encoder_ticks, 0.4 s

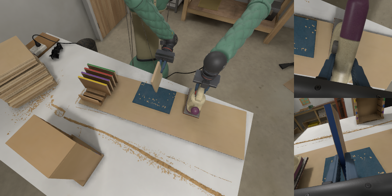R joints 113 -4 -140 115 48 -96 -23, 730 27 972, 86 -40 -31, -44 -90 -4, 11. L joints 93 38 -101 85 -87 81 -159, 897 222 990, 0 0 -100, 42 91 0, 34. Torso joints 716. Base. Camera 1306 -75 1669, -49 1 -87, 8 100 -3
3336,2004,455,3352,2595,960,1783,11,3109,2485,899,3020,1054,2970,244,34,716,0,0,2048

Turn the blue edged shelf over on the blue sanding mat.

3307,1992,440,3336,2579,956,1303,0,3112,2486,900,3021,1056,2974,243,24,717,0,0,2048
